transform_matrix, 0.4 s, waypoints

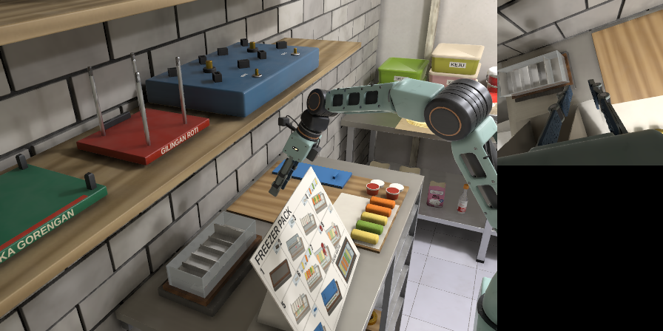R 644 -100 196, 42 9 -90, 2 -100 -9, 41. Base. Camera 168 881 825, 45 -77 -46, -87 -48 -5
matrix: 0.909 0.019 0.417 0.644 -0.018 -0.996 0.085 -0.100 0.417 -0.085 -0.905 0.196; gripper: 0.041
base: 0.000 0.000 0.000

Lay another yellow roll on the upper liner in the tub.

matrix: 0.922 0.017 0.386 0.596 -0.029 -0.993 0.112 -0.175 0.386 -0.115 -0.915 0.168
